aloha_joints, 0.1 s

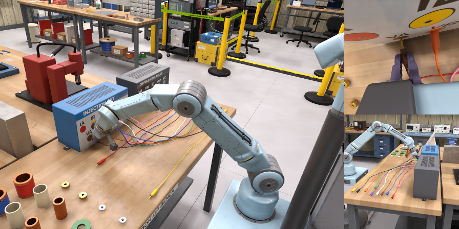R joints -26 43 -17 79 -4 34 5, 730 170 934, 51 -1 -86, -1 -100 0, 11. Torso joints 446. Camera 37 811 1596, 40 -77 -50, -87 -49 6
[-0.458, 0.748, -0.290, 1.383, -0.069, 0.600, 0.093, 0.16, 0.446]

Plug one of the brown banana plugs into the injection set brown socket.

[-0.453, 0.759, -0.288, 1.361, -0.071, 0.613, 0.088, 0.00, 0.446]
